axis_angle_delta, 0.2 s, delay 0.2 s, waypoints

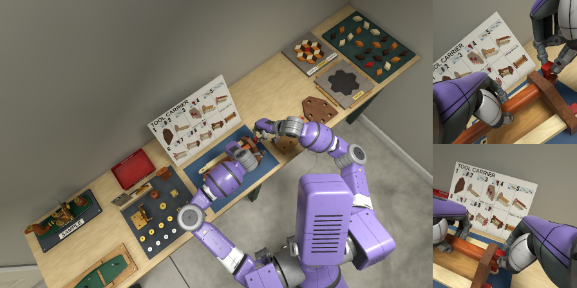R 593 -50 185, -9 34 -94, 97 23 -1, 1, tips 16 35 124, 17 57 125, 6 45 62, -10 43 56. L 563 66 156, -4 -1 -100, -99 -16 4, 18, tips 17 -34 125, 22 -67 125, 3 -67 124, -10 -40 66. Base. Camera 185 222 1349, 36 -7 -93, -38 -92 -8

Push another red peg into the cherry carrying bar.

right position: 0.0 0.1 -0.5; rotation: -0.77 -0.51 0.40 1.2; gripper: 0.0; thumb: 0.5 3.0 -1.4; index: 0.6 -3.1 -1.7; middle: 0.0 0.0 0.0; ring: 0.0 -0.1 0.1
left position: 0.0 0.0 0.1; rotation: -0.84 -0.42 0.35 0.9; gripper: 0.4; thumb: 0.2 -2.8 -1.1; index: -0.1 1.4 -0.4; middle: 0.1 1.3 -0.6; ring: 0.0 0.0 -0.1
base: 0.0 0.0 0.0
